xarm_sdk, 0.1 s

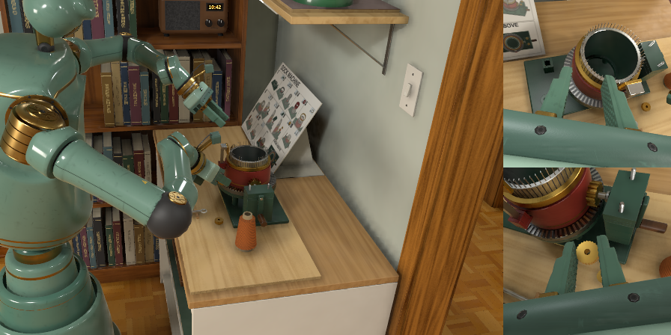R 503 -13 148, 64 40 -66, 52 -85 -1, 23. L 530 180 240, 71 -28 -65, -37 -93 0, 35. Base. Camera 282 -1269 882, 20 85 -48, 98 -20 6
right.set_servo_cartesian([502.9, -12.8, 148.5, -179.0, -49.0, 30.7])
right.set_gripper_position(181)
left.set_servo_cartesian([530.0, 180.1, 240.3, -179.8, -49.6, -22.0])
left.set_gripper_position(267)
base.move(0.0, 0.0, 0.0)

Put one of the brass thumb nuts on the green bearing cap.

right.set_servo_cartesian([537.9, -32.6, 158.9, -179.7, -49.1, 28.7])
right.set_gripper_position(2)
left.set_servo_cartesian([530.1, 180.2, 240.1, -179.7, -49.5, -22.0])
